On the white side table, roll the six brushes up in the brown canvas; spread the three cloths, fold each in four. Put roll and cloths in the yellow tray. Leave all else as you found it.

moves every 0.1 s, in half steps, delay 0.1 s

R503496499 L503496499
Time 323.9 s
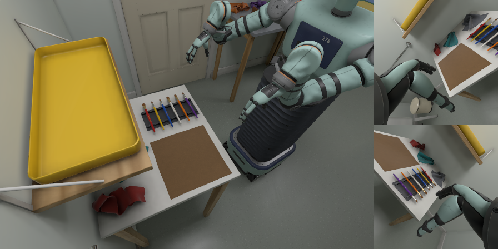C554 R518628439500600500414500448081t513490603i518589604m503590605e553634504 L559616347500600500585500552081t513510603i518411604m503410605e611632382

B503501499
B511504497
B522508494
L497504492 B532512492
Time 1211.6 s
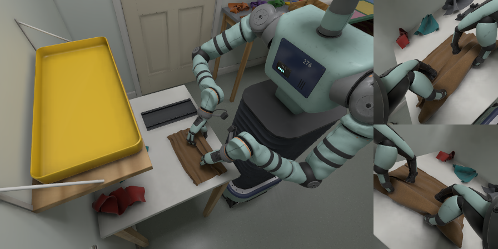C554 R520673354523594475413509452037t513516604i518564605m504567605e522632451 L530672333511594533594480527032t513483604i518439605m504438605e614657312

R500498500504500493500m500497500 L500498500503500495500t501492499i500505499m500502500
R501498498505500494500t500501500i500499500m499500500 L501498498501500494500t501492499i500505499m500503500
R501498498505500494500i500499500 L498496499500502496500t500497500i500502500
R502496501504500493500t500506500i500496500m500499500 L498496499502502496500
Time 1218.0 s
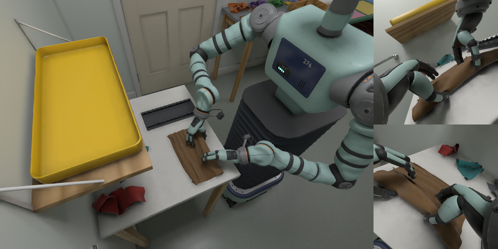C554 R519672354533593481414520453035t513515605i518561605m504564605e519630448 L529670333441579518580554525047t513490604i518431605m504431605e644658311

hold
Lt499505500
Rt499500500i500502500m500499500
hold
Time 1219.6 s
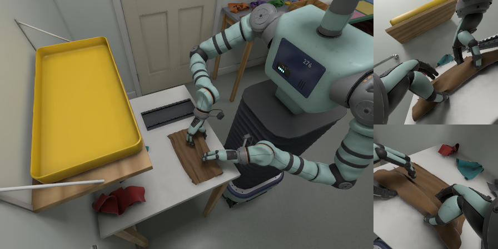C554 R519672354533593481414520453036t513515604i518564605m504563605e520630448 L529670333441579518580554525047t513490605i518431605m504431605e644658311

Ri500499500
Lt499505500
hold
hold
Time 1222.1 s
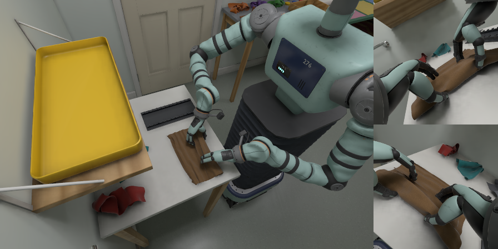C554 R519672354533593481414521453035t513515605i518563605m503563605e519630448 L528672333461589523589531532045t512490604i518432605m504432605e635659310

L500498500504500488500
Ri499499500 L500500500504500488500i500501500
L500500500504500488500
L500500500504500488500
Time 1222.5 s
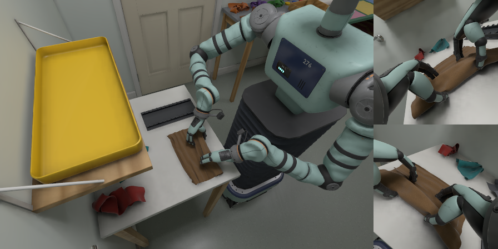C554 R519672354533593481414521453035t513515605i518563606m503563605e519630448 L528672333469592525592522533044t513489604i518432605m504433605e632659311

R502498501m500499500 L500500500504500488500t500498500
L502498501504500488500t500494500i500503500m500502500
L502498501503500490500t501493500i500504500
Lt500493500i500504500m500503500
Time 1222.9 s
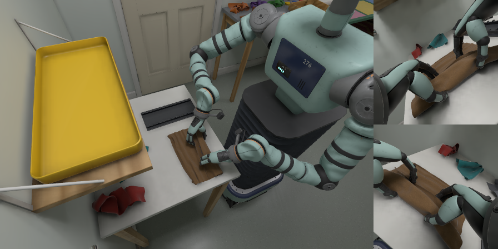C554 R519672354533593481414521453035t512515605i517563606m503563605e519630448 L528673333477593528593513534042t513487604i518434605m504433605e628659311

Rt500504499 L502498501501502498500i500504500m500503500
Ri500500499 Lm500503500
L502500501m500503500
Rm500498500 Lt500499500
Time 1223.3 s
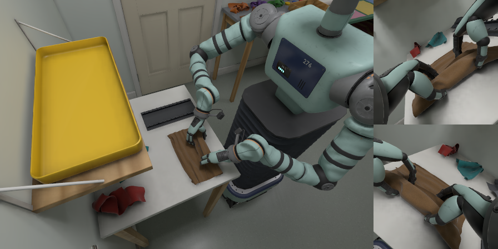C554 R519672354533593481414520453035t513516604i517563605m503564605e519630448 L528673333480593529594510533034t513482604i518438605m504435605e627659310

Lt500501500i500499500
L504500502t500502500
Ri501500501 L504500502500502500500t500501500
Rt500503500m500497499 Lm500501500
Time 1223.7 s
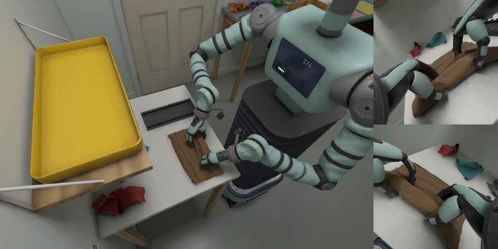C554 R519672354533593481414521453035t513516604i517563605m503564606e519630448 L529673333480594529594510533035t513484604i518438605m504435605e627659310

Lt500496500i500502500
Ri500499500 L504498502t500492499i500504499m500502499
hold
L504498502501502498500i500504500m500503500
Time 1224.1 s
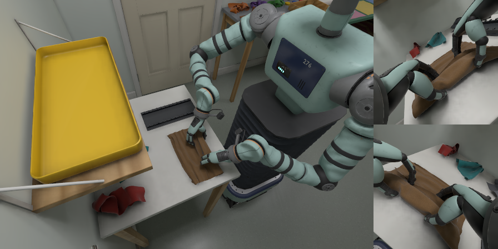C554 R519672354533593481414521453035t513516604i518564606m503563605e519630448 L529673333480593529594510532033t513482604i518439605m504435605e628659310

hold
Ri499499500 L503500499t500496499m500503500
Li500503500m499504500
L504502502
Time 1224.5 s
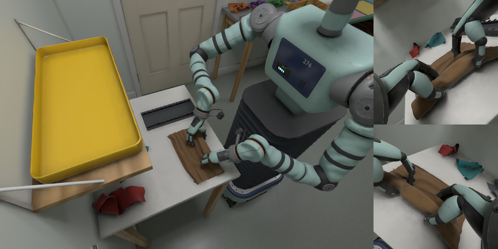C554 R519672354533593481414521453035t513515604i518563605m503563605e519630448 L529672333480594530594510531027t513478604i518442605m504436605e628659310

Lt500497500m499504500
Rt499503500 L504504502501502498500t500497500i500502499m500504500
L502504501m500504500
Lt500497500i500502500
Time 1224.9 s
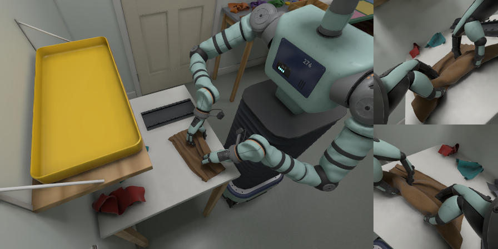C554 R519672354533593481414521453035t513515605i517563606m503563605e519630448 L529672333480593530595510531024t513477604i518443605m504437605e628659309

Lm500504500
Rm501498500 Lt500497499
Lt500497499i500501500m500504500
Rt499504499i501500499 Lt500499500
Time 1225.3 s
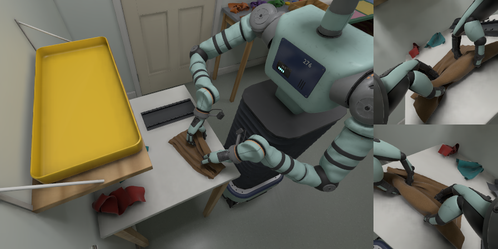C554 R519672354533593481414521453035t513515605i517563606m504563605e519630448 L529672333481593530595510530021t513475604i518445605m504438605e628659309

Rm500499500 Lt500501500i500499500
hold
Rt500503500i500501501 Lt500502500
Rm499499500
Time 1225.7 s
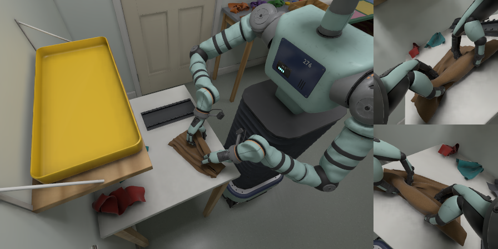C554 R519672354533593481414521453034t512516604i518563605m504563605e519630448 L529673333481593530595510530021t513476604i518445605m504439605e628659309

hold
hold
Rt500502500 Lt500498500
Li500501500
